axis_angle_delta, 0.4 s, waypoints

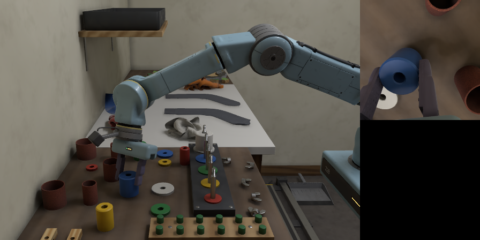R 768 138 46, 17 29 -94, 87 -50 0, 45. Base. Camera 635 910 444, -1 -95 -32, -100 1 0

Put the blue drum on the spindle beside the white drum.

position: -4.9 -3.7 5.9; rotation: 0.00 0.03 1.00 9.4; gripper: 3.5
